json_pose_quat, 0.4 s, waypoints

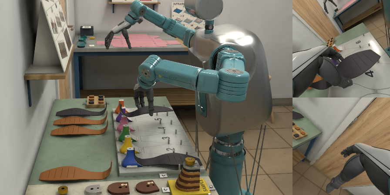R 503 -378 209, 0 0 -100, 100 0 0, 96, tips 15 -12 123, 24 105 124, 6 106 125. L 433 252 95, -12 -6 -99, -39 92 -1, 61, tips 15 -6 124, 24 -84 125, 6 -81 125. Base. Camera 600 1602 602, -12 -94 -32, -99 12 2
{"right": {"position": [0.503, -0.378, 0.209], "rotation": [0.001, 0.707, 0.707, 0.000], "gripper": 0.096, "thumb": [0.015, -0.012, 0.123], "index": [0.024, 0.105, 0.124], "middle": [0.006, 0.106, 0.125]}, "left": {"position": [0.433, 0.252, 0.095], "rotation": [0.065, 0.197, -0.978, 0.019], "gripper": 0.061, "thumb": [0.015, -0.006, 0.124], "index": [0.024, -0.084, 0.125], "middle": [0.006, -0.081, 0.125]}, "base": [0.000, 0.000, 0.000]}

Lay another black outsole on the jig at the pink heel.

{"right": {"position": [0.502, -0.378, 0.210]}, "left": {"position": [0.387, 0.256, 0.066], "rotation": [0.072, 0.008, -0.997, 0.004], "gripper": 0.046, "thumb": [0.016, -0.013, 0.124], "index": [0.023, -0.080, 0.125], "middle": [0.006, -0.078, 0.125]}}
